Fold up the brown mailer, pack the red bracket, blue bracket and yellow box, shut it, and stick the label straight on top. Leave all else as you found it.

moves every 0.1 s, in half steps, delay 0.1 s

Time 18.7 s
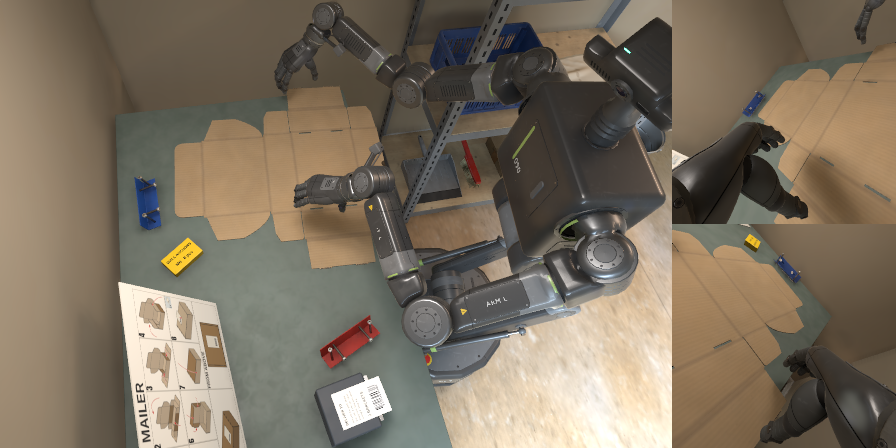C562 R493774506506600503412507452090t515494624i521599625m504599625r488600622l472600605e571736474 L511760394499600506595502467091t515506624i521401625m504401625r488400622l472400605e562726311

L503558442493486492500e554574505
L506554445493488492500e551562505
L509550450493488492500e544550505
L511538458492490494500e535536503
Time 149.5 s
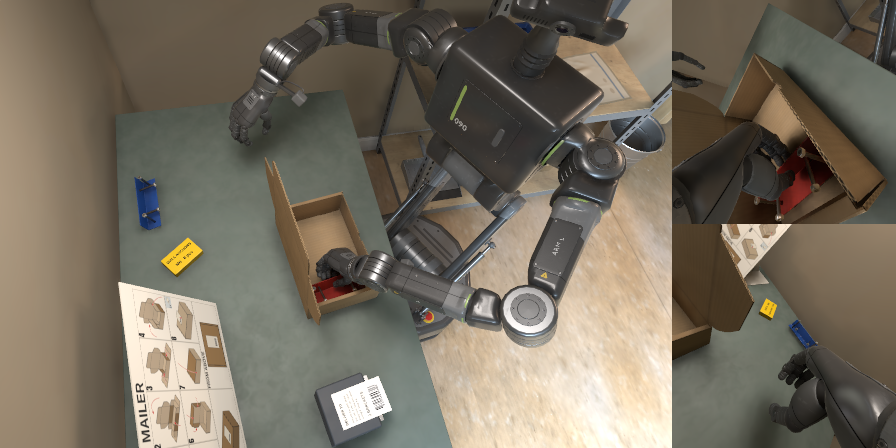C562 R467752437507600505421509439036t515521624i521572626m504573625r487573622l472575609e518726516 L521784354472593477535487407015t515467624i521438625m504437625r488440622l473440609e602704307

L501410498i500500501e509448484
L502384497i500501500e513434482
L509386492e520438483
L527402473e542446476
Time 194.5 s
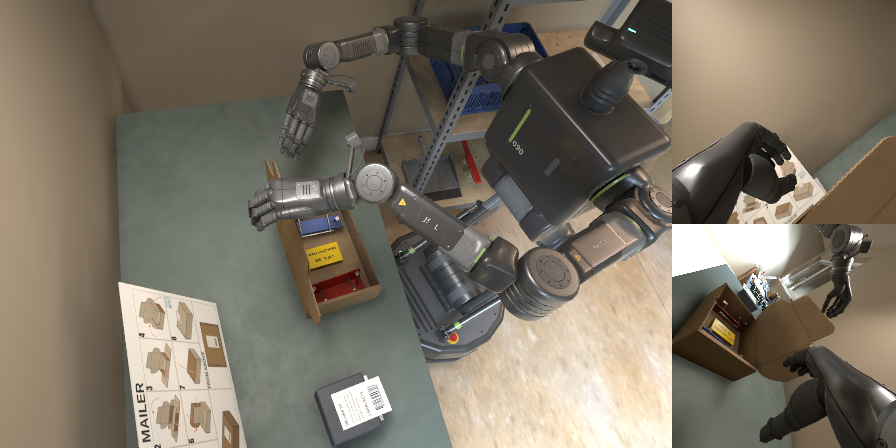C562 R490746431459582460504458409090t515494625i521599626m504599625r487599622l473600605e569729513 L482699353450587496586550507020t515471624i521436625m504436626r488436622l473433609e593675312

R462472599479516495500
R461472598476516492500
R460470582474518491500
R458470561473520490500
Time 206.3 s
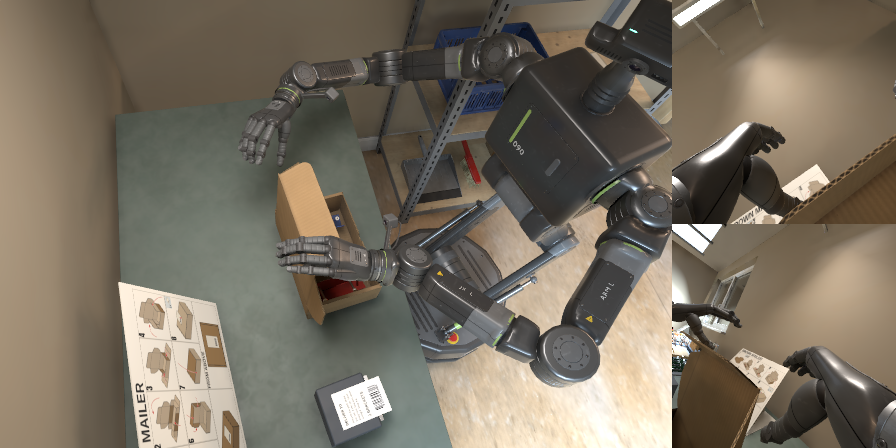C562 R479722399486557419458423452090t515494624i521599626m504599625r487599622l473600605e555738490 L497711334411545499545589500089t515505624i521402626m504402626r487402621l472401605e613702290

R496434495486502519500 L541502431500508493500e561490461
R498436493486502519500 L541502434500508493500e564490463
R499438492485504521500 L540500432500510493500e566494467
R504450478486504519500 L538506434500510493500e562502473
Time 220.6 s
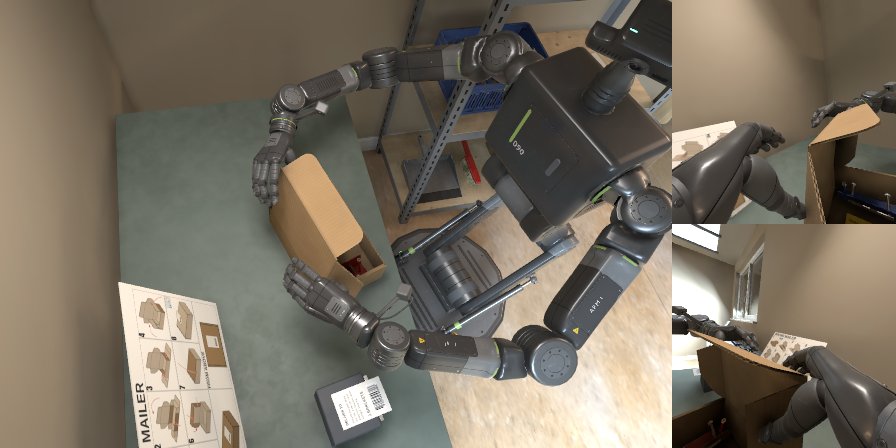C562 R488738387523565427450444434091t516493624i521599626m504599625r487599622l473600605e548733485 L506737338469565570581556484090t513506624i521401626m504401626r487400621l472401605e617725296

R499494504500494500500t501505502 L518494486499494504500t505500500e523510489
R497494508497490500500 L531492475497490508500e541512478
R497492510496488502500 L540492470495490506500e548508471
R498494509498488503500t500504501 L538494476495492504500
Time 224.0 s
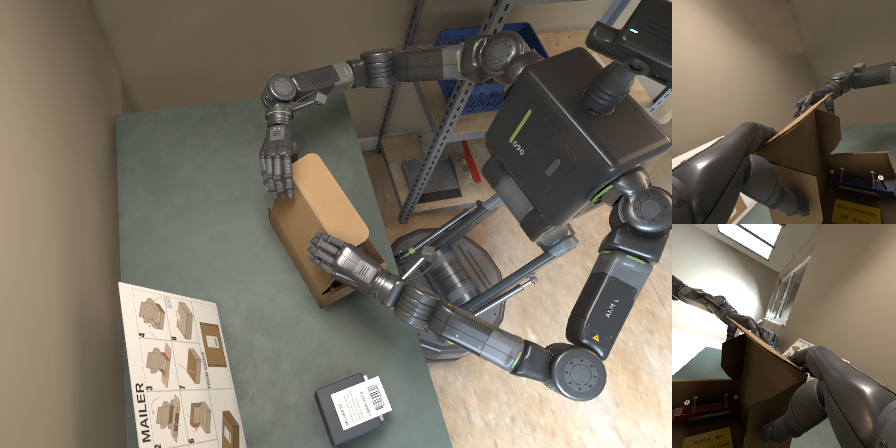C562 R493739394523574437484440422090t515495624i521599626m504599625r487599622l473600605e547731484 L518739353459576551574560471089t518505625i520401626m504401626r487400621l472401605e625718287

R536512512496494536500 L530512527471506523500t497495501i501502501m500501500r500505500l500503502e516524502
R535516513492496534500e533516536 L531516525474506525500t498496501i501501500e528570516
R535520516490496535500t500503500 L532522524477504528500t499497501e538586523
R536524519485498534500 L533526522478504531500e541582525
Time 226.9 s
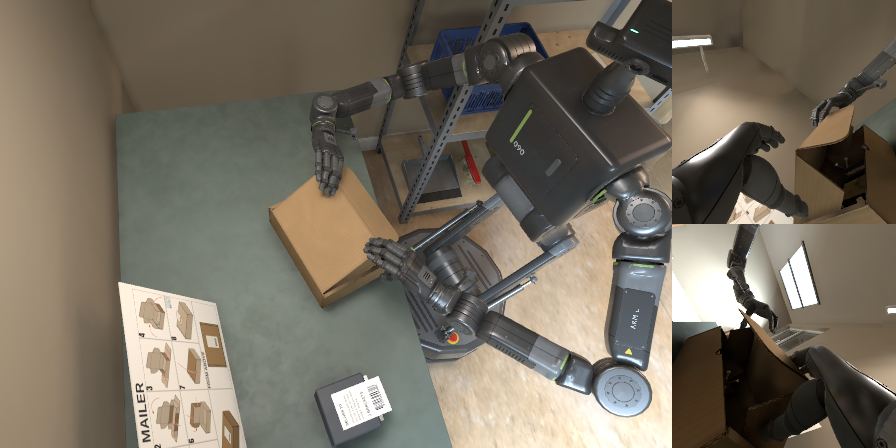C562 R510756403473550418539427443090t514495625i521600626m504599625r487599622l473600605e576752495 L543748352424554535537581455090t516506625i521401625m504401626r487400621l472401605e651726282

R501500498 L502496494504500498500
R501502498 L502490487511502495500
Rt502500500 L505482479523502492500e488448479
Ri500500501 L507474473532502486500e480424473
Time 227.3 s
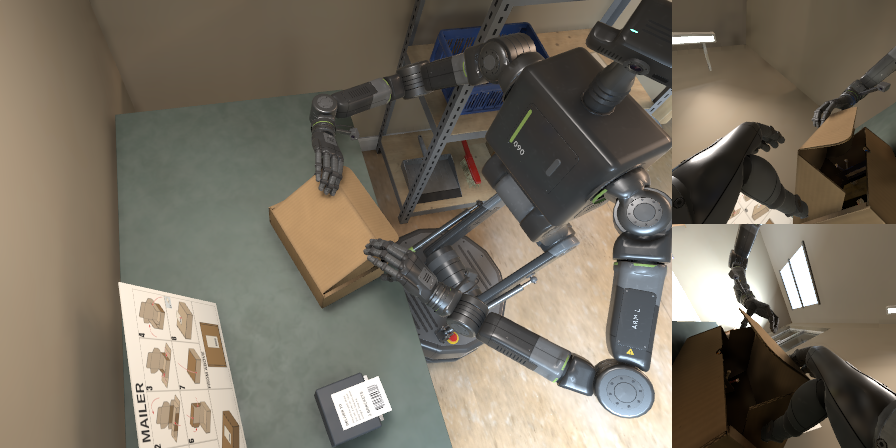C562 R510757403473550418539428443089t515495624i521599624m504599625r487599622l473600605e576752495 L543747351425554538538583459090t516506625i521401625m504401626r487400621l472401605e651724281

L506472475533498479500e477412473
L499472482523492475500e479424482
L494476495511488475500e490454490
L492480507499486477500
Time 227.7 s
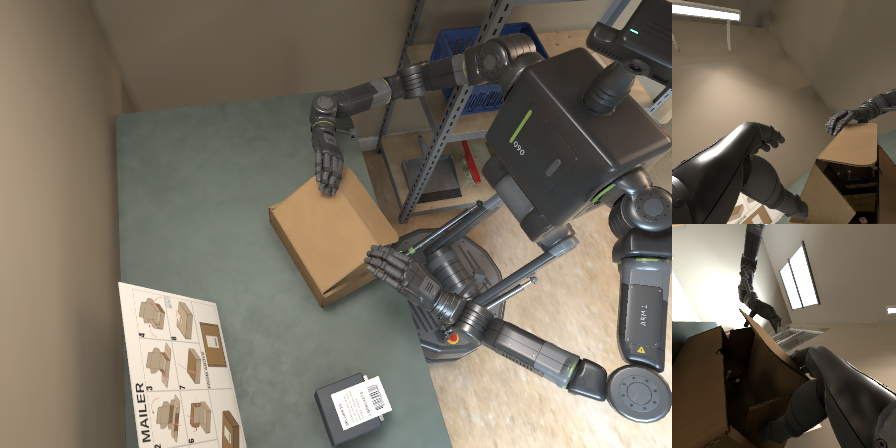C562 R510757403473550418539427443090t515494624i521600625m504599625r487599622l473600605e576752495 L544742347431555547550583476090t516506625i521401625m504401626r487400621l472401605e647709276

L492482514494488478500
Ri501498501 L491482518489488477500
L489484522488488476500
Ri500497501 L486486522486486475500
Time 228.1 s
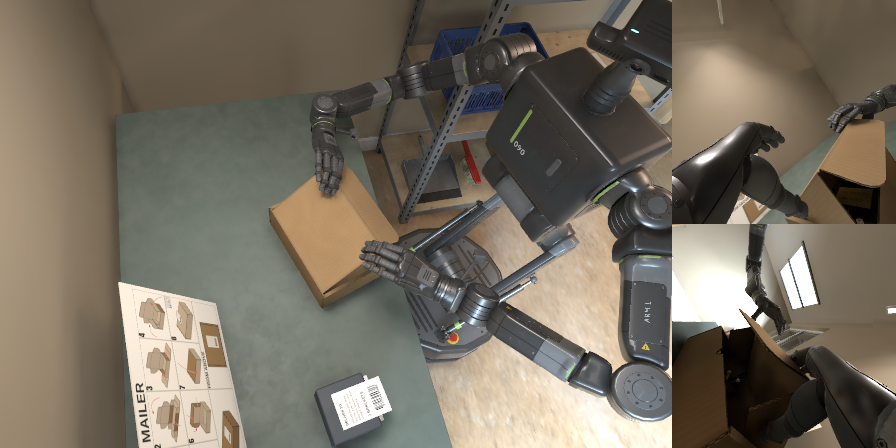C562 R510757403473550418539428443091t515494624i521600625m504599625r487599622l473600605e576752495 L542739350436567539564574478090t516506625i521401625m504401626r487400621l472401605e644703275

L485484524484482471500
Rt501501501 L485482524482480467500
L485482524480480466500
Ri500498500 L483482523482480467500
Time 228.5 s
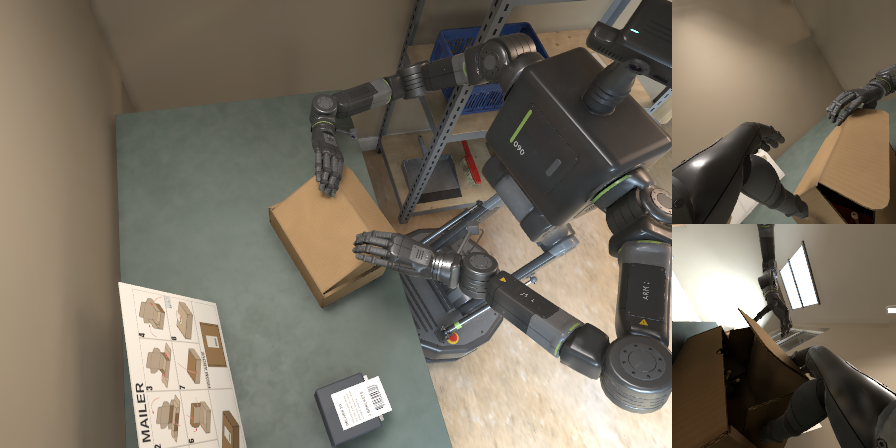C562 R510757403473550418539427443091t515494624i521599626m504599625r487599622l473600605e576752495 L540737353446580526577560479090t516506625i521401625m504401626r487400621l472401605e630682279

R501498498 L482482524482480467500
Ri501500500m500499500r500498500l500499501 L482480524482478467500e439390589
R501498498t500506501i500499500m500498500r500495500l500495502 L483480527481478469500e447408593
L490488545487478478500
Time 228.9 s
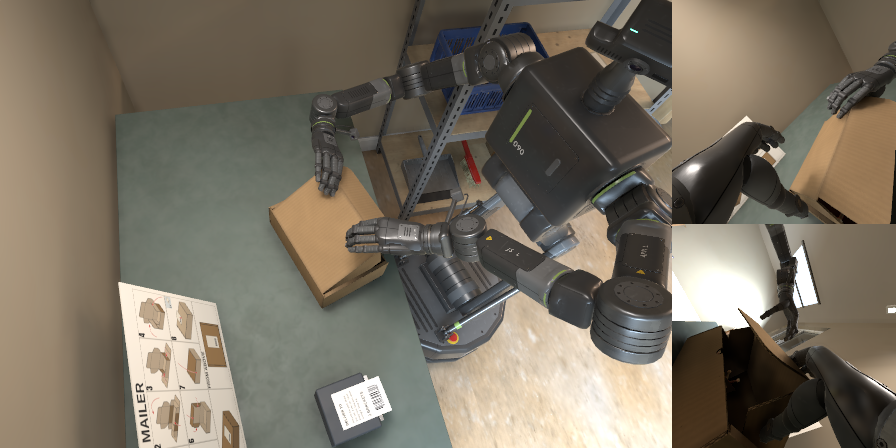C562 R510757403473550418539428443090t515494625i521599626m504599625r487598622l473598605e576752495 L537734358464593508592536485090t516506625i521401625m504401626r487400621l472401605e616659294

Rt500504501i500498501r500496500 L498498570493476492500
Rt499501500m500499500l499501500 L510514591498478509500e421536564
Ri500499500 L517522602502480524500e412592549
Rt499500500i500497500 L518520580505486526500e429602532
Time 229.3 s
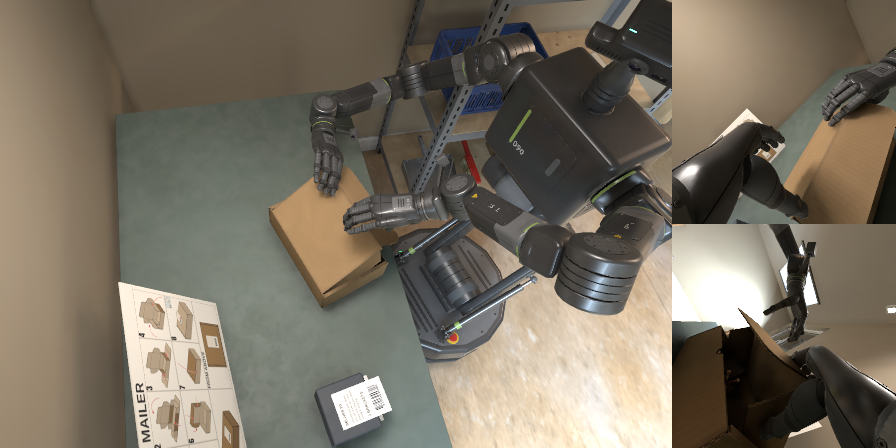C562 R510757403473550418539427443087t515496625i521599626m504597625r487593622l473592608e576752495 L536735372467594498594533497090t516506625i521401625m504401626r487400621l472401605e604653309

Rt500501500i500499500 L510508540505492516500
Rt501500500
hold
hold
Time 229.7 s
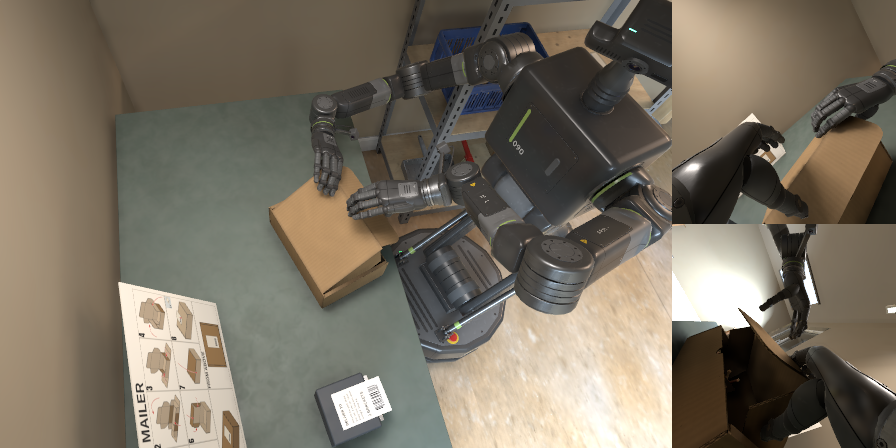C562 R510757403473550418539427443088t515495625i521599626m504597625r487593622l472594608e576752495 L537737380458591498591542503090t516506625i521401625m504401626r487400621l472401605e595666313

hold
Rt501500500
hold
Ri501500500
hold
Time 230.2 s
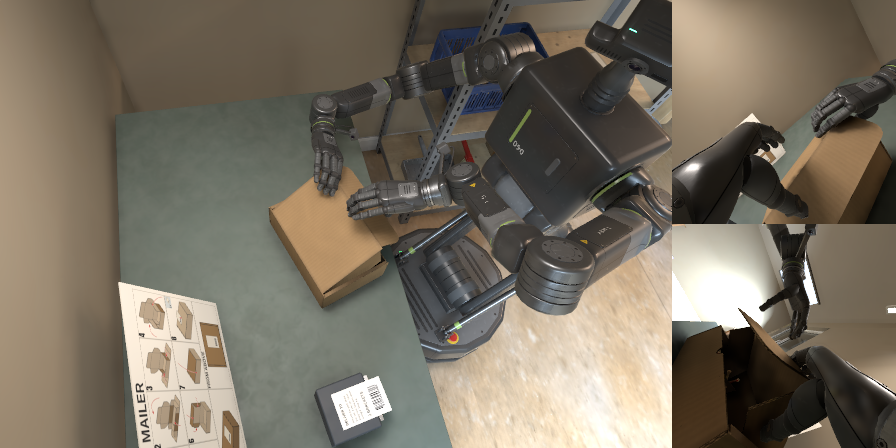C562 R510757403473550418539427443088t515494625i521598626m504597625r487593622l472594608e576752495 L537737380458591499591542503090t516506625i521401625m504401626r487400621l472401605e595666312

hold
L492520504501486498500e480542510
L482544507500474493500e464570528
L474560508502468487500e460568540
L466554502503472482500
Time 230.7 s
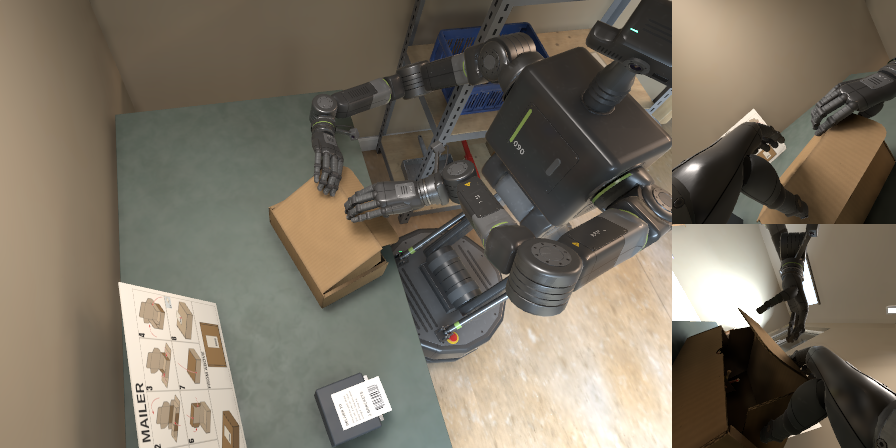C562 R510757403473550418539428443089t515494625i521599626m504597625r487593622l472594608e576752495 L536741380460592496591540510090t516506625i521401625m504401626r487400621l472401605e592673314

L464550496505478479500
Rt500501500 L461544489505482476500t500499500
Ri499500500 L459542482507490478500
Rt500501500m500503500r500507500l500506497 L457538478505496479500t502497500
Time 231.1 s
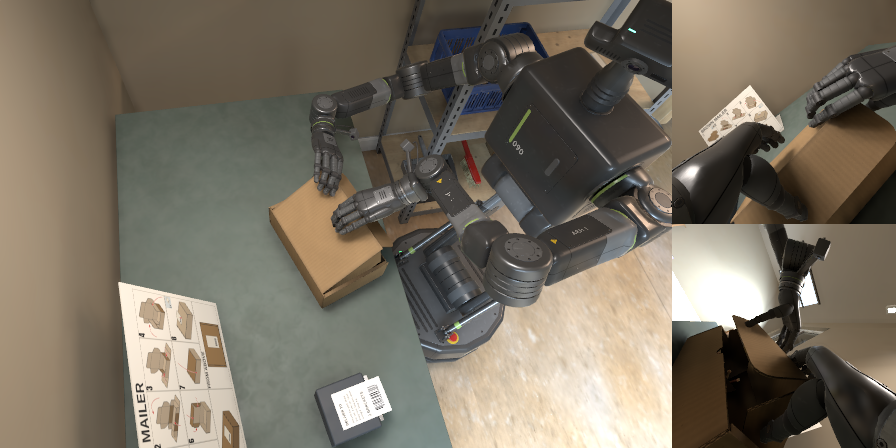C562 R510757403473550418539428443089t515494624i522599626m504597625r487593622l472594608e576752495 L529751380474596493593527526092t514508624i521401625m504401626r487400621l472401605e588680320

L469524482t502495501
Rm500502500 L487510491t503493501
Rt500502501 Lt503492502
Rt500503501 Lt503491502
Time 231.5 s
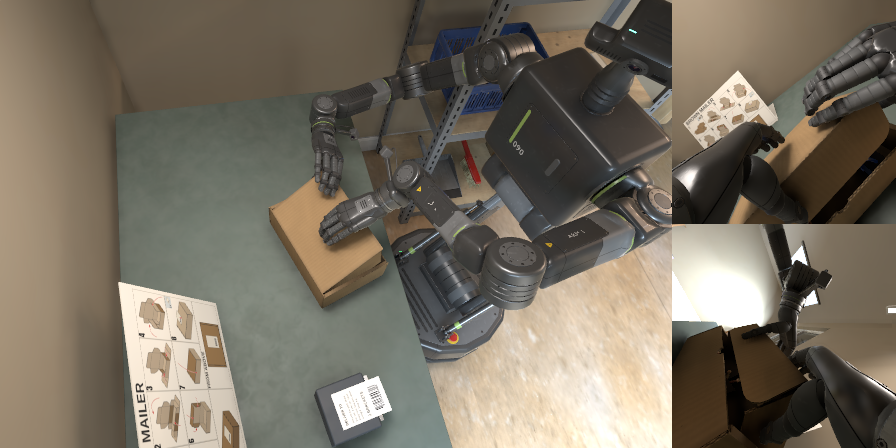C562 R510757403473550418539428443091t515493624i521599626m504599625r487600622l473597606e576752495 L524757377484599495594517528095t514511623i521401625m504401626r487400621l472401605e587684320

Lt503491502
R501498498505498494500 L500500497t503490502
R503498502513496482500t500503500 L501504498t503490503
R504498505520494473500t501503500 L503506500e497498508
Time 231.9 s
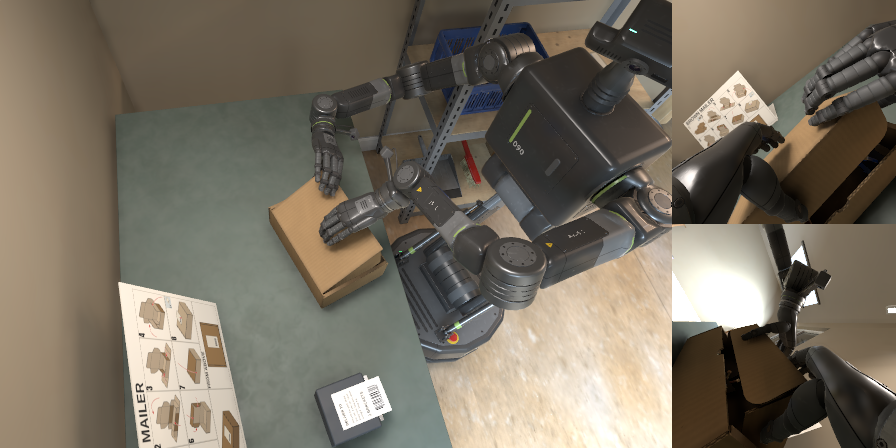C562 R510757403473550418539427443091t515493624i521599626m504599625r487600622l473597606e576752495 L524757377484599495594517528093t514509623i521401625m504401626r487400621l472401605e587684320

R505500506521494468500t501503500 L504506501t502491502
R505500506521494468500 L504506501
R505500506521496468500t501501500 L506508502
R504500505522496467500 L507508500
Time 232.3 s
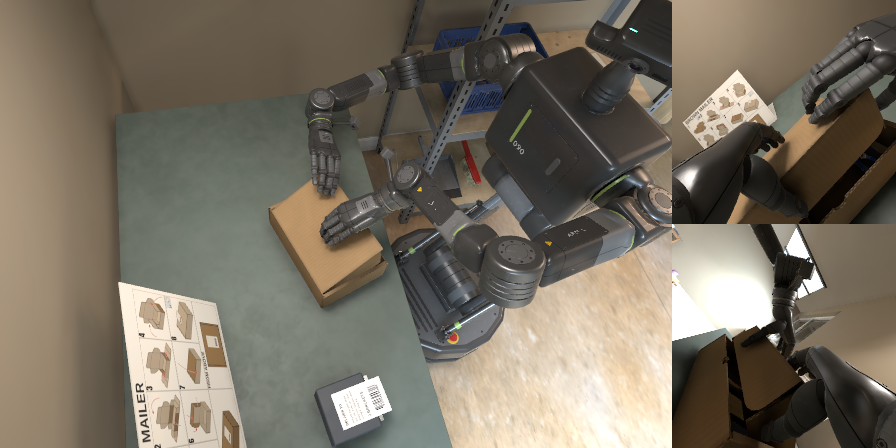C562 R512758405488565425527429435088t514496624i521599626m504599625r487600622l473597606e571746499 L524758377484599495594517528089t516505625i521401625m504401626r487400621l472401605e587684320

R504500505522494467500t502500501 L507506500
R504500505522494467500 L507506500500500500500
R505500504521494468500t502500500e469468502 L506506502t500496501
R505502504521494468500t501500500 L506506502
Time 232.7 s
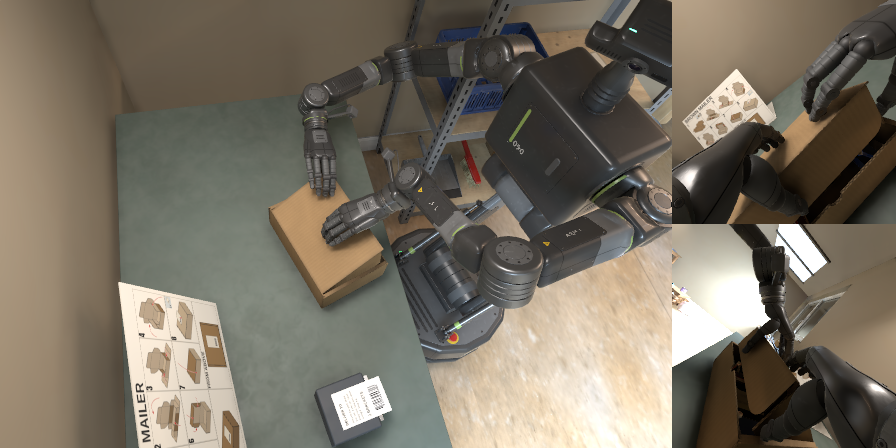C562 R513758407507576436514435425089t515495625i521599626m504599625r487600622l473597606e565740500 L525760378484599495594517528088t517503625i521401625m504401626r487400621l472401605e587685321

R504502505521494468500 L509508502t499497501
R505502506522496469500 L509508502i501501501
R506502505524498471500t499499500 L509508502t499497500
R508502506528500478500 L508508503501500498500t498497500i501503501
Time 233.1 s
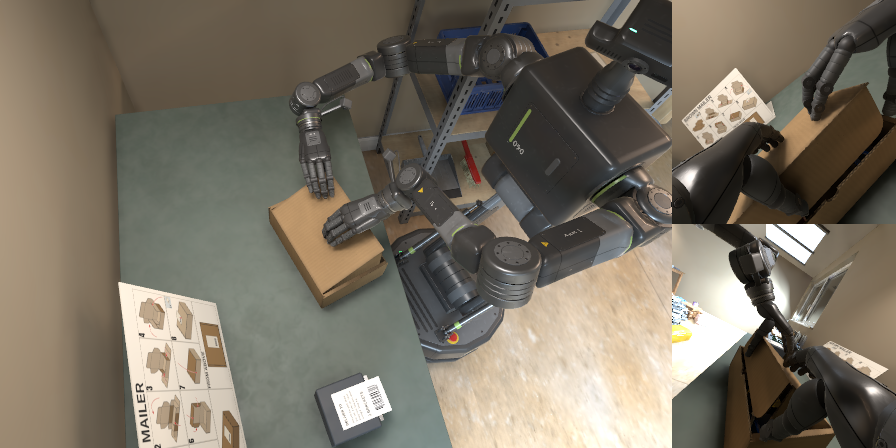C562 R514759408526581448504445417089t516495625i521599626m504599625r487600622l473597606e559735499 L526761378484599495594517529091t517504625i521398625m504399625r487400621l472401605e587686321

R512504507533504489500 L509508504i501504501
R514504508534506505500i501500500 L509508504m500503499
R515504506531508515500i501499500 L512508504t498497500i501505501
R514506505526508522500 L515498503501502498500m500503500
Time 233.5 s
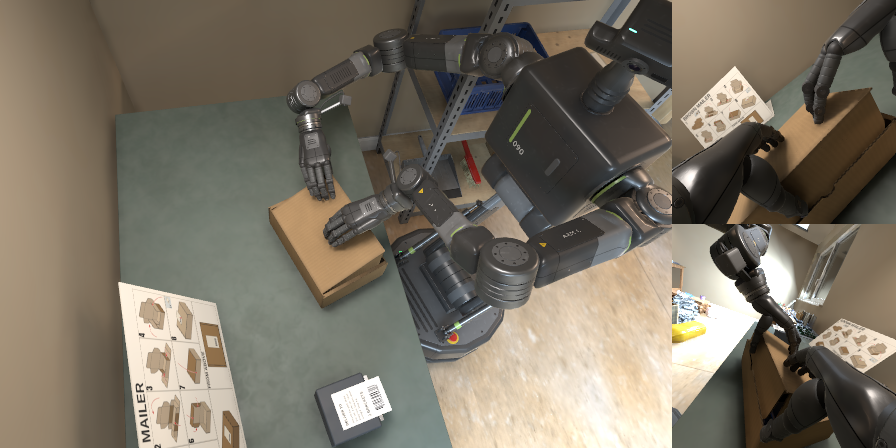C562 R516761410532588464498463407091t515494625i521600625m504600625r487600622l473597606e556730500 L527762379484599495594517529091t516504625i521399625m504399625r487400621l472401605e587687321

R515510503522506521500 L524484501
R513512502517504517500i500498501m500498501 L531472498t500502500i500504501m500500501
R512514501517502515500 L532468496t501503500i499499500
R510514500517502515500i500497501m501496501 L532466496t501503500i499498500m500499500
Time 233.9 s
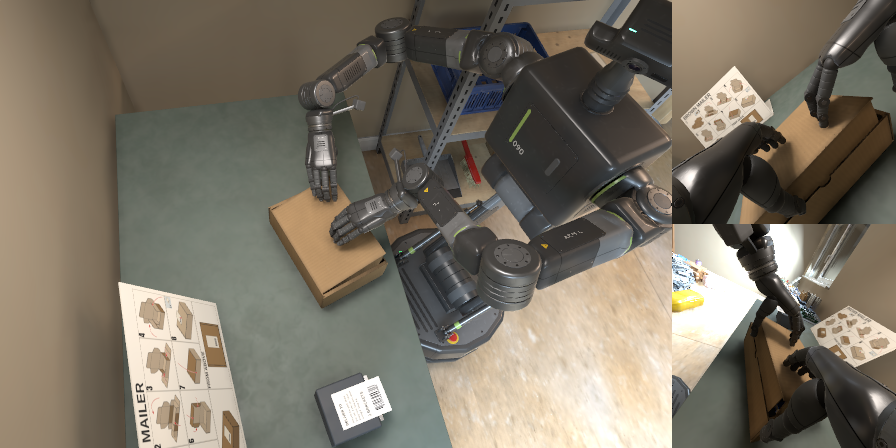C562 R517763412520595476498476403092t515494625i521600625m504601625r487600622l473598606e557726504 L530761380485599496595516528085t514502625i522403626m504402625r487400621l472401605e587686320

R510514500517502515500 L532468496e507470490
R509512502515502513500 L533470489498500503500i500499500
R509512502512502511500m500496500 L533476475495500514500
R507512500507502510500i500501500m500496500 L536482464495502521500
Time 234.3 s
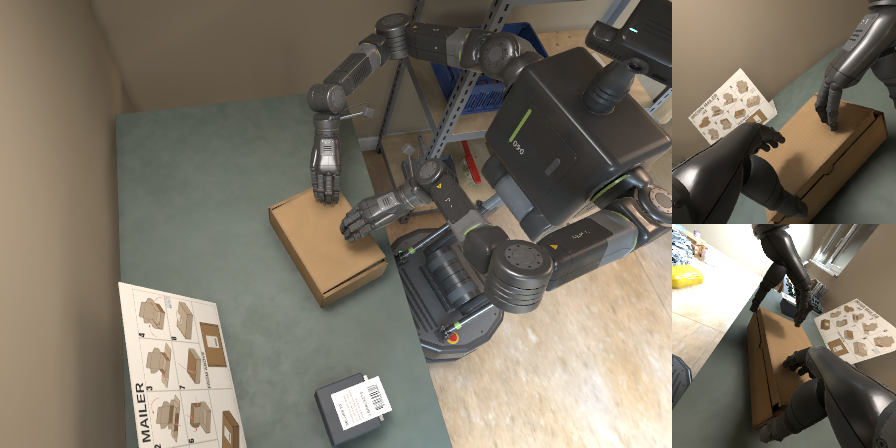C562 R518766412509599487498487401091t515494625i521598626m504601626r487600622l473598606e557724505 L537755379484599495594517528090t515506625i521401626m504401625r487400621l472401605e589680317

R506514499506500509500m500496500 L536482457494502525500
R506514499506500509500m500496500 L536482457492502524500e521516461
R506514499507500508500m500496500 L535484456492502524500e525532456
R506510499505502506500 L529488467493502520500e521534461
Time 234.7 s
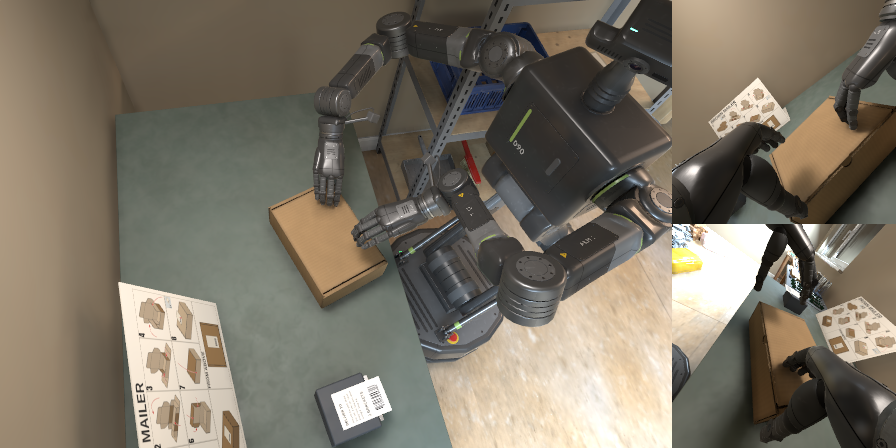C562 R519769412502600491498491400090t515494625i521599626m504600625r487600622l473598606e557724506 L543751371469595491591532526090t515506625i521401626m504401625r487400621l472401605e593680311

R503504500 L516490482496500512500
R502502501502500501500 L506496495
Rm500498501
hold
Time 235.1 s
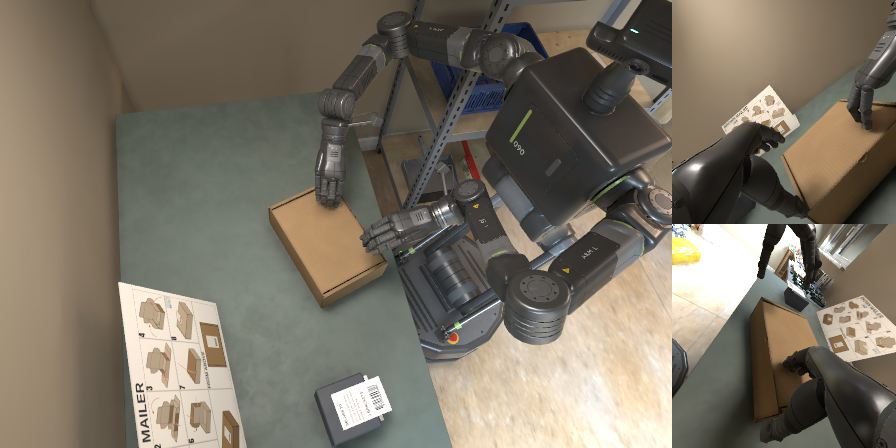C562 R519770412499600492498492400090t515494625i521599626m504598625r487600622l473598606e557724506 L546749367460591489588541524090t515506625i521401626m504401625r487400621l472401605e595685306

R503496500t500502500i500499500m500494501r500497500l500497501 L504494498t500498500i500501500m500503500r500504500l500502501
R503464502t500507500i500493500m500490501r500492500l500492503 L512462497t500492500i500507500m500508500r500509500l501507503
R500432503504502498500t500511499i500490499m500488500r500488500l500488503 L522430491500500503500t500489500i500510500m500512500r500513500l501510504e516456485
R469428492506502499500t500510499i500491499m500488499r500488500l499487501 L524432461499502512500t500490499i500510499m500512500r500513500l500510503e538456461
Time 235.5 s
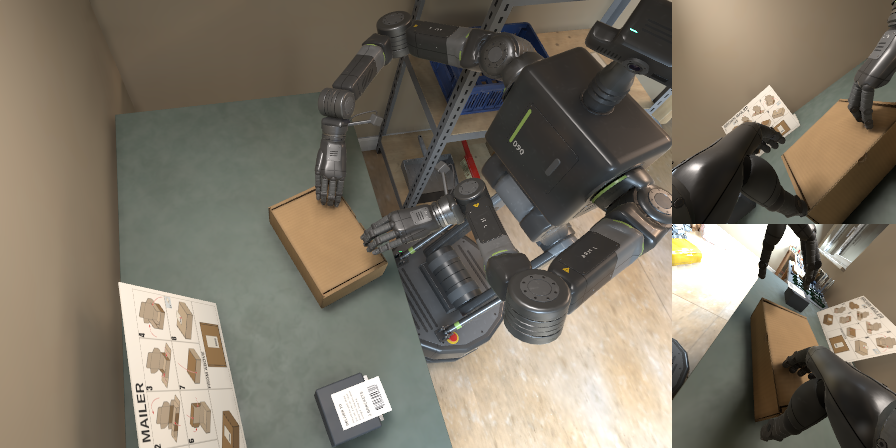C562 R520768413500600493498493400083t515497625i521596626m504594626r487596622l473592608e557723506 L547748367461591489588541525083t515502625i521404626m504404625r487405621l472403606e596684306

R437454478508502499500t500510500i500491500m500488500r500488500 L520462423496504519500t500490499i500509499m500512500r500513500l500510501e561472438
R410480467510504500500t500512500i500488500m500488500r500488500l499495498 L512494395496504522500t500489500i500511500m500512500r500512500l500512500e580494418
R401486462510504500500t500512500i500488500m500488500r500488500l500494499 L506502388496504522500t500488500i500513500m500510500r500505500l500510500e590502417
R397492464510504500500t500510500i500488500m500488500r500488500l500489500e469500445 L510512388496502522500i500505500m500505500r500504500l500505500e603532417
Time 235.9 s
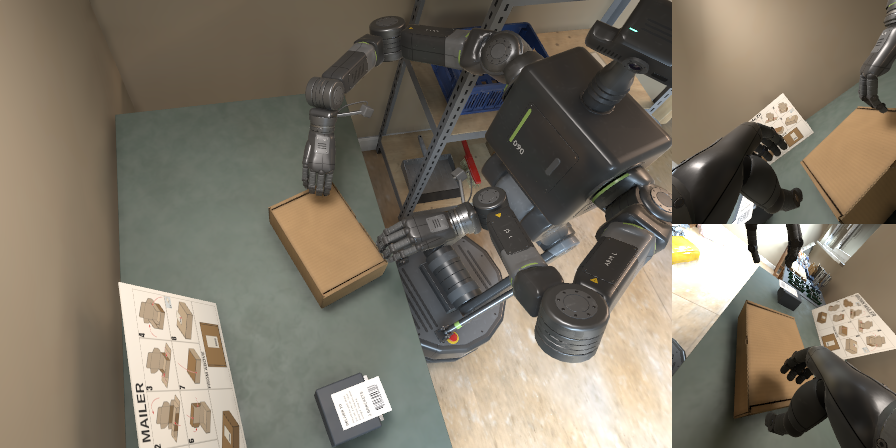C562 R509758410500600497496497400054t515511624i521582626m504578625r487580622l472578609e550723498 L550738355451587488584550522055t515489624i521418625m504421625r487422621l473419609e607677295

R408494470510504500500t500510500i500488500m500488500r500488500l500488500e450492419 L518518394495502524500t500497500i500505500m500503500l500502500e615556421
R441496482t500510500i500488500m500495500r500489500l500495500 L527528398495504524500t500502500i500501500m500501500e633580427
Rt500510500i500494500m500495500r500495500l500496500 L532530399494504525500t500497500i500504500m500502500e649582436
Rt500503500i500497500m500499500r500497500 L535538399494504525500t500499500i500501500m499500500e652582455
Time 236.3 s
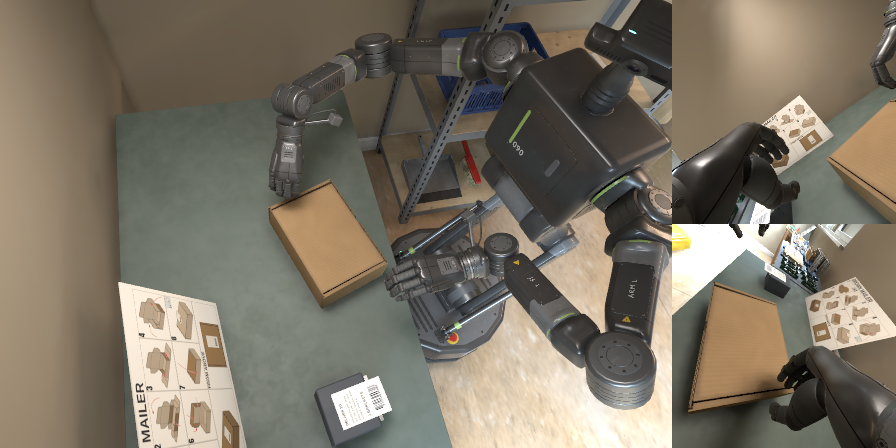C562 R492758404501600503494503400026t515524624i521566626m504564625r487565622l472566609e541722483 L552742334439578486576563519041t515482624i521426625m504426625r487426621l473424609e629686279

R504498501t500506498i500495499m500496499 L532542402494502525500t500496500i500502500m500501500e639570473
Rt500501500i500497500m500498500 L530544405495504524500t500499500i500499500m500499500e617550489
Rt500503500i500498500m500499500 L528548404495504524500
Rt501510497i499495498m500498499 L528548404495504524500t500501500i500499500
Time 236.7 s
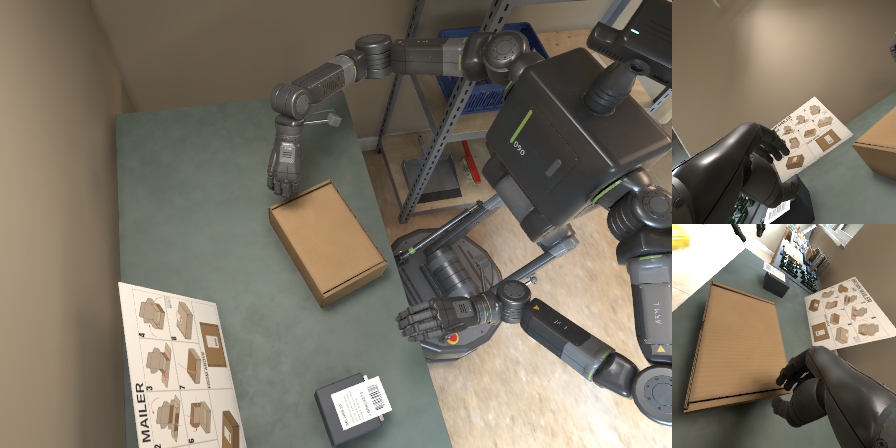C562 R492757404500600504493504400015t515531624i521561625m504561625r487562622l472564609e541722483 L558749315427567485565575514037t515479624i521427625m504427625r487426621l473424609e656700273

Rt500499500i499500500m499500500 L527550406495504524500
Rt500498501i500502500m500501500 L517556413495504521500
Rt499496502 L501564424497502518500
L476574445499502512500
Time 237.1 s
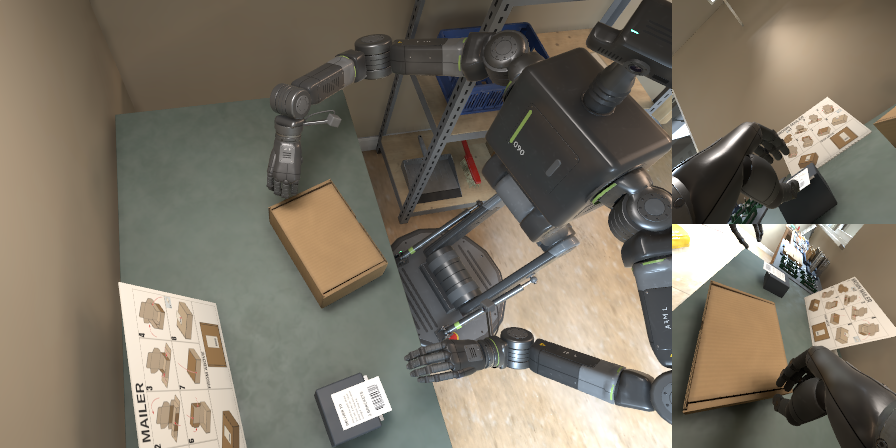C562 R492757404500600503493504400013t515533624i520560625m504561625r487562622l472564609e541722483 L562759296418554485554584510039t515480624i521426625m504426625r487426621l473424609e666704274

L456576465
L463550486499500502500
L484520495
hold
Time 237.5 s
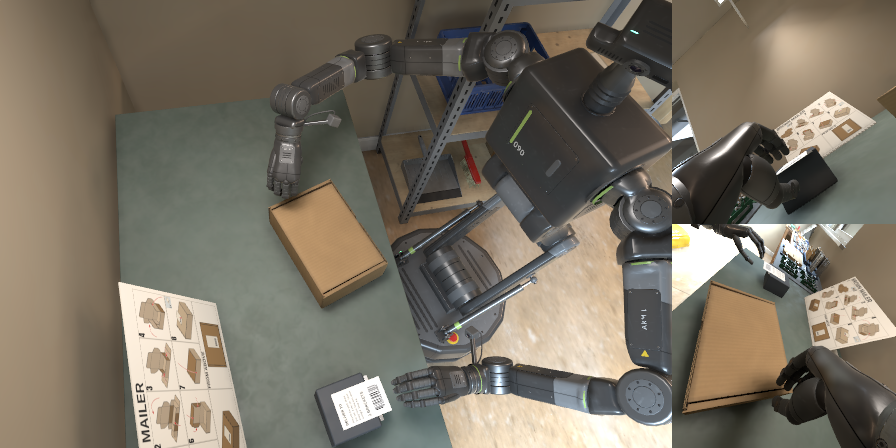C562 R491758404500600504493504400015t515532624i521561625m504562625r487562622l472564609e541722483 L556773288415550485549587509039t515480624i521426625m504426625r487426621l473424609e656713276

hold
hold
hold
hold
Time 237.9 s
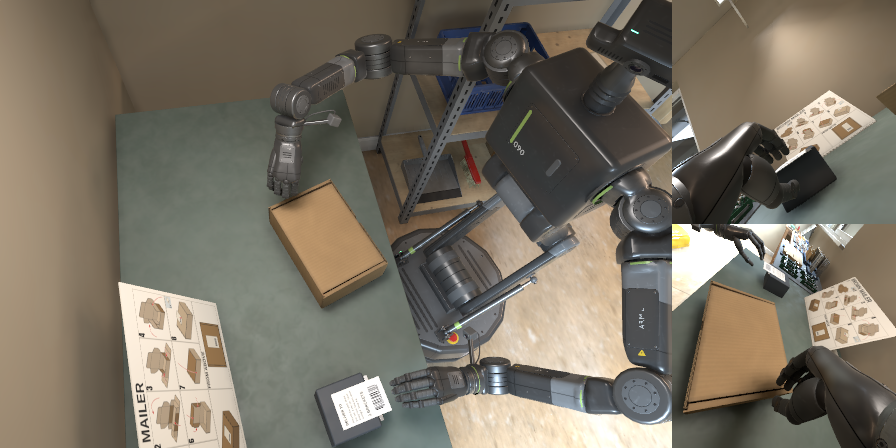C562 R492757404500600503493503400015t515532624i521561625m504562625r487562622l472564609e541722483 L556773288415550485549587509039t515480624i521426625m504426625r487426621l473424609e656713276

R499498502 L500496503
R499498504
hold
L502498501
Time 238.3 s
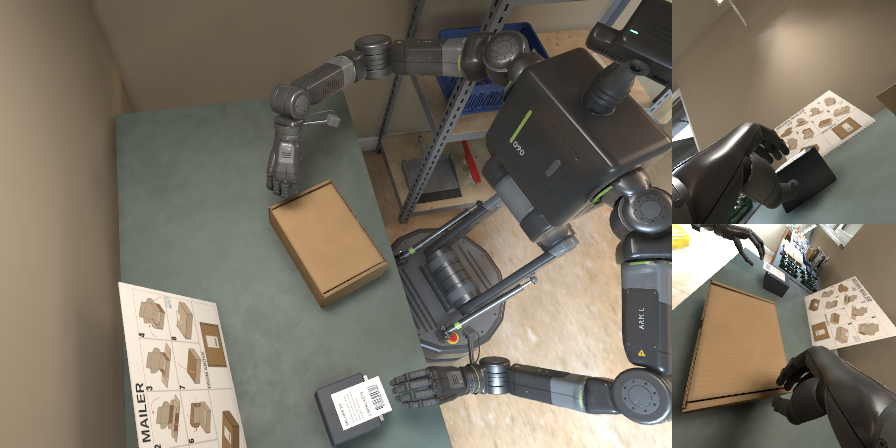C562 R491758404500600504493504400015t515532624i521561625m504562625r487562622l472564609e541722483 L556773288415550485549587509039t515480624i521426625m504426625r487426621l473424609e656713276

hold
hold
L486498495t500495500i500505500m500505500r500505500l500505500
L471500489
L461498486t500495500i500505500m500505500r500505500l500505500
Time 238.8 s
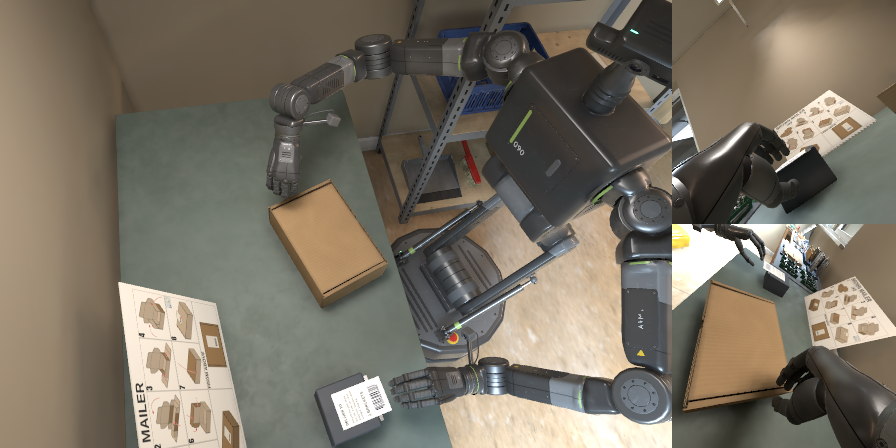C562 R491758404500600503493504400015t515532624i521561625m504562625r487562622l472564609e541722483 L554773287415550485549587509034t515477624i521429625m504429625r487428621l473427609e655713276

L461498486t500496500i500505500m500505500r500505500l500505500
L461498486t500496500i500505500m500505500r500505500l500505500
L465500487t500496500i500505500m500505500r500505500l500505500
L477498491t500496500i500505500m500505500r500505500l500505500
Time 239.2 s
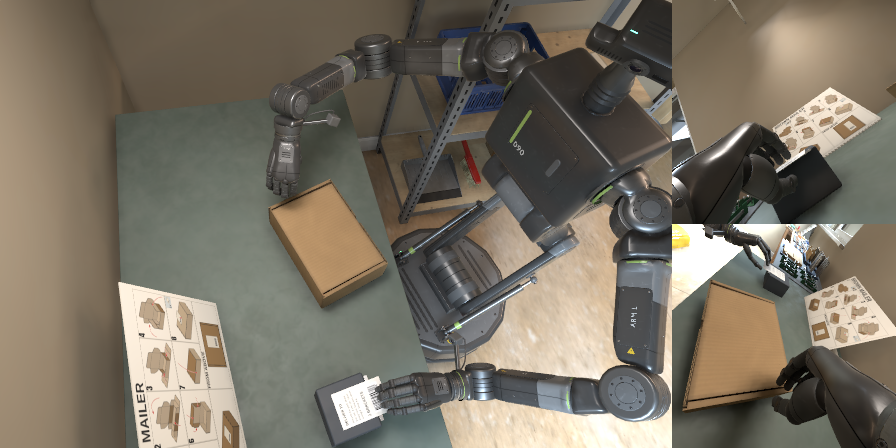C562 R491758404500600504493504400015t515532624i521561625m504562625r487562622l472564609e541722483 L546774284415550485549587509022t515472624i521435625m504435625r487435621l473433609e650714277

Lt500496500i500505500m500505500r500505500l500505500
Lt499496500i500505500m500505500r500505500l500505500
Lt499496500i500506500m500505500r500505500l500505500
Lt500495500i500506500m500506500r500505500l500505500
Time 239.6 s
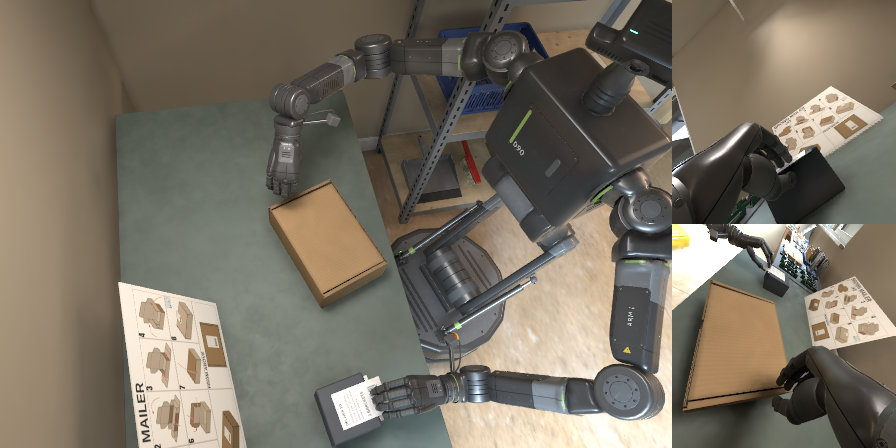C562 R491758404500600503493504400015t515532624i521561625m504562625r487562622l472564609e541722483 L544774283415550485549587509012t515467624i521441626m504441626r487441621l472440609e648715278

Lt500495500i500501499m500500499r500505500l500505500
Lt500495500r500505500l500505500
Lt500495500i500499499m500499499r500504500
Lt500495500r501500500
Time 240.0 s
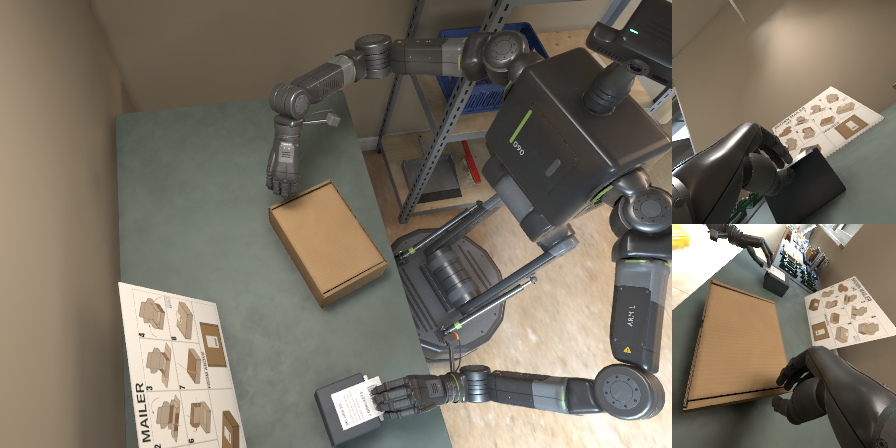C562 R491758405500600503493504400015t515532624i521561625m504562625r487562622l472564609e541722483 L544773283415550485549587509005t515462625i521442625m504442625r487446622l472446609e648715278

Lt500496499i500502500m500501500r501502499l500499500
Lt501489495i500506498m500503499
Lt502483492i499511496m500505498r500505498
Lt502483492i499512495m500506497
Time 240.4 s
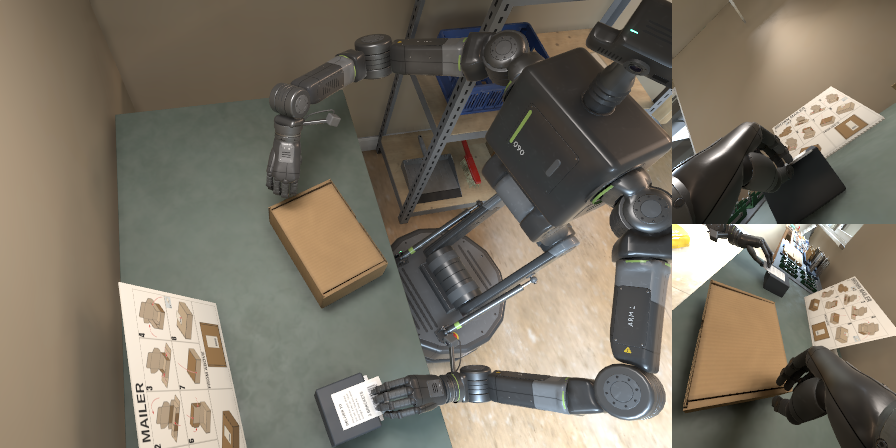C562 R491758404500600503493504400015t515532624i521561625m504562625r487562622l472564609e541722483 L544773283415550485549587509000t515457623i521443625m504442625r488445622l472446609e648715278

Lr501505498
Lt502486494r501505498
Lm501505498
hold
L514500505
L529496511
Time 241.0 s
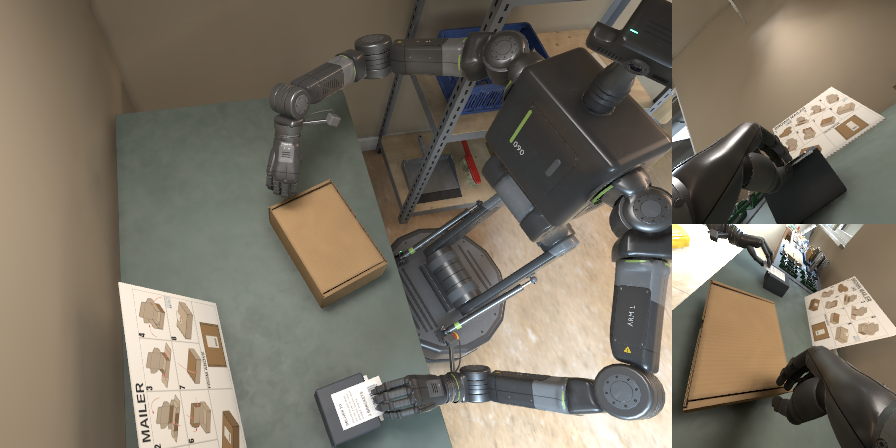C562 R491758404500600503493503400015t515532624i521561625m504562625r487562622l472564609e541722483 L544773283414549484549587509000t515456623i521444625m504443624r487446622l472445609e648715278

L547490517
L559486524
L557478520t502484493i499510497r501504498e540480490
L547474517i499510496e533480492
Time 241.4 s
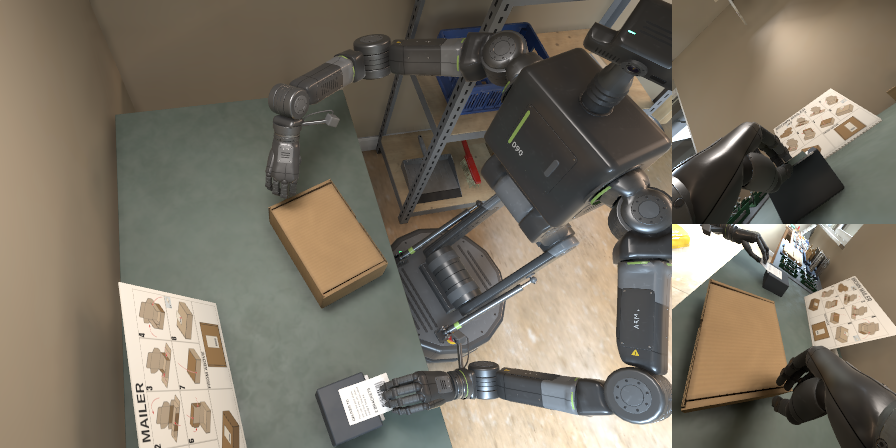C562 R491758404501600503493504400015t515532624i521561625m504562625r487562622l472564609e541722483 L550772286415550484549587509000t516455622i521444625m504444624r488448621l472445609e654713276

R498500499 L535466513t501488495i499512496
L529462514
L531454512
L539444514
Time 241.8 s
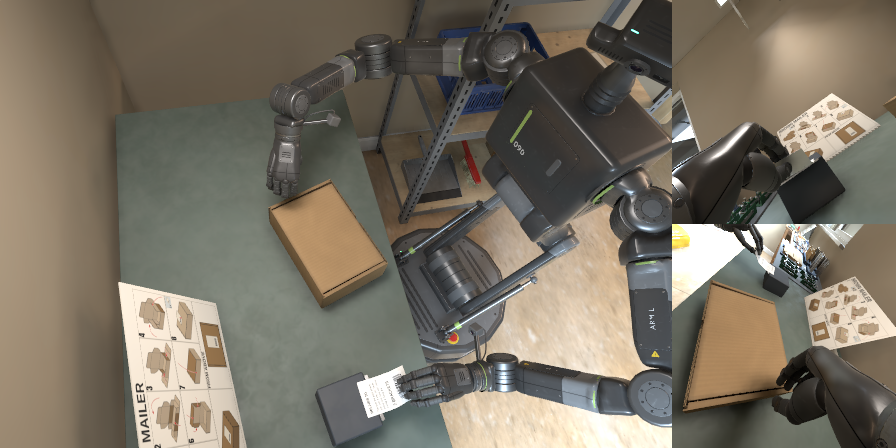C562 R491758404500600503493504400015t515532624i521561625m504562625r487562622l472564609e541722483 L558767288415550484549587509000t515454622i520443625m504443625r488450620l472445609e661709275

L545438516
L543434516
L534428515
L523424509
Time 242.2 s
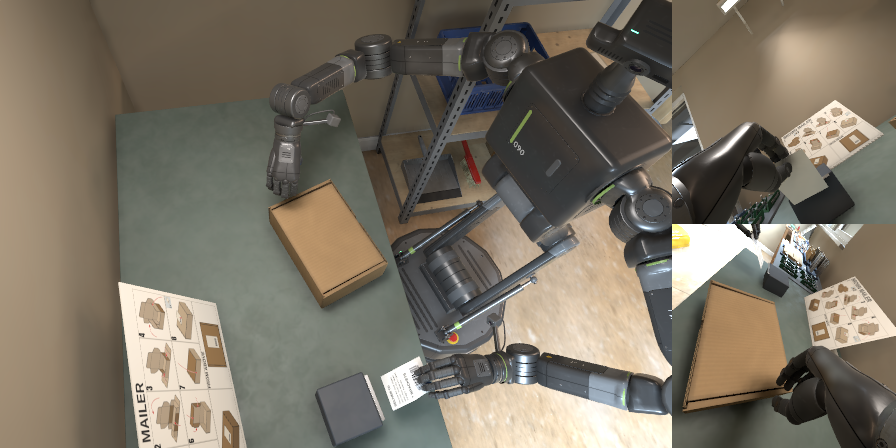C562 R491758404500600503493504400015t515532624i521561625m504562625r487562622l472564609e541722483 L565757291415550484549587509000t515454622i520444625m504443625r488450620l472445609e673703274

L515422506
L514422505
L509436504
L505464504
